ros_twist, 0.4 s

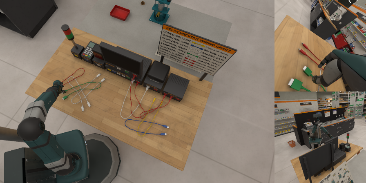R 56 534 902, 15 3 -99, -20 98 0, 18, tips 15 24 124, 15 70 125, 7 43 74. Base. Camera 470 -57 2088, 9 33 -94, 96 -26 0

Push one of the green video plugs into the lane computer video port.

twist: {linear: {x: -0.004, y: -0.005, z: -0.012}, angular: {x: -0.01, y: 0.12, z: -0.17}}
gripper: {position: 0.018}
thumb: {thumb_x: 0.000, thumb_y: 0.000, thumb_z: 0.000}
index: {index_x: 0.000, index_y: 0.000, index_z: 0.000}
middle: {middle_x: 0.000, middle_y: 0.000, middle_z: 0.000}
cmd_vel: {linear: {x: 0.000, y: 0.000}, angular: {z: 0.000}}
